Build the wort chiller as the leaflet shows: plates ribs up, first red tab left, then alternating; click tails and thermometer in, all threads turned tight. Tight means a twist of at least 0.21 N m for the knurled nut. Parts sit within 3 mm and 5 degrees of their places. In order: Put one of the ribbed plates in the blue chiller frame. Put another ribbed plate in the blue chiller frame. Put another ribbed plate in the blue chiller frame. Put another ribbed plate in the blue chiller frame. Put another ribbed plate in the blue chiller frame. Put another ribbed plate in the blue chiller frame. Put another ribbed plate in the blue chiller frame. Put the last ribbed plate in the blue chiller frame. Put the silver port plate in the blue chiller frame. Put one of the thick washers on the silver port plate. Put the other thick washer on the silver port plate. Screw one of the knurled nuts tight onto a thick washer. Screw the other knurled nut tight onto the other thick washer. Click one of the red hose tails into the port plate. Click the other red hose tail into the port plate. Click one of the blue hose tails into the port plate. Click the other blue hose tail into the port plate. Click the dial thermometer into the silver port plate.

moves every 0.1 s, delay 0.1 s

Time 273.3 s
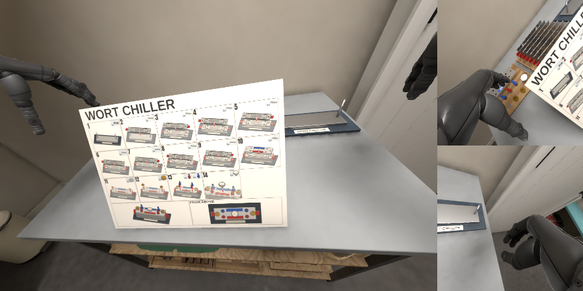C541 R588541323500600500571500571014t515532625i524561625m506561625r490540567l479539560e601515233 L407526325500600500457500410096t515512623i521394624m504394625r487393622l472396602e366522250 E528523

B510482564
B512481572
R499499499 B513479578
B514478581
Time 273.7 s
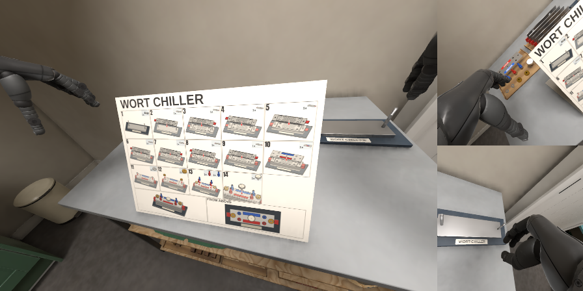C541 R588541323500600500571500571014t515532625i524561625m506561625r490540567l479539560e601515231 L407526325500600500457500410096t515512623i521394624m504394625r487393622l472396602e366522251 E528523

B514477583
B514477582
B513478579
B512480575
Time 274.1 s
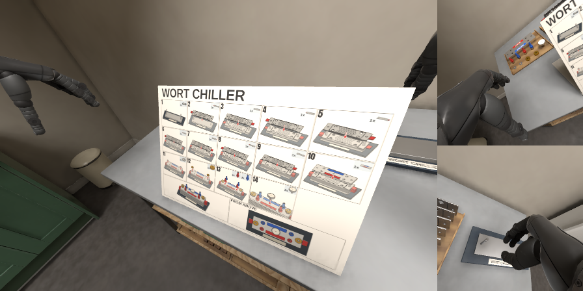C541 R588541323500600500571500571014t515532625i524561625m506561625r490540567l479539560e601515231 L406526325500600500457500410096t515512623i521394624m504394625r487393622l472396602e366522251 E528523

B511482568
B509484559
B508486549
B506489538
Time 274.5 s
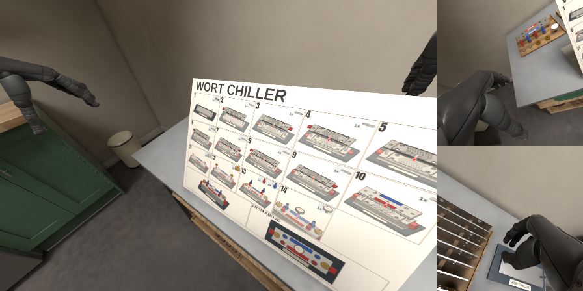C541 R588541323500600500571500571014t515532625i524561625m506561625r490540567l479539560e601515233 L406526325500600500457500410096t515512623i521394624m504394625r487393622l472396602e366522250 E528523

B504493525
B501497512
hold
hold
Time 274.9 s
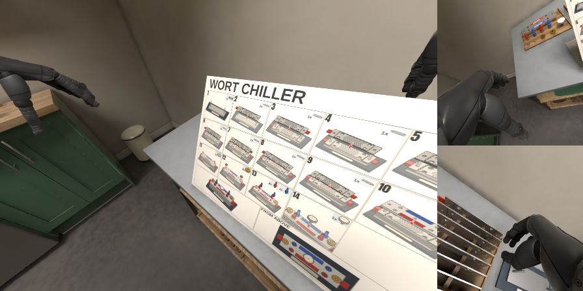C541 R588541323500600500571500571014t515532625i524561625m506561625r490540567l479539560e601515235 L406526325500600500457500410096t515512623i521394624m504394625r487393622l472396602e366522248 E528523

hold
hold
R503503507
R505507517
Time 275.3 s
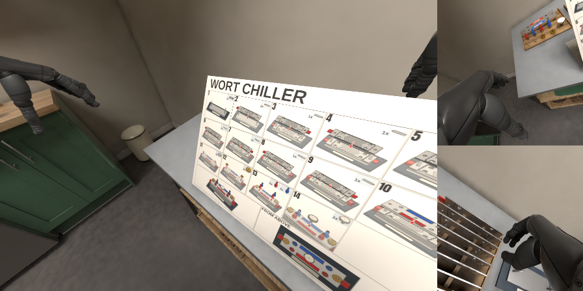C541 R588541323500600500571500571014t515532625i524561625m506561625r490540567l479539560e601515235 L406526325500600500457500410096t515512623i521394624m504394625r487393622l472396602e366522248 E528523

R508513531
R511517540
R513520544
R513522542
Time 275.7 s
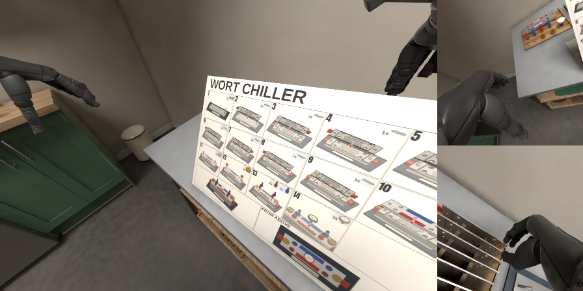C541 R591547336500600500571501571014t515532625i524561625m506561626r490540567l479539560e595518243 L406526325500600500457500410096t515512623i521394624m504394625r487393622l472396602e366522248 E528523

R510529532
R506535520
R503534508
R501526502
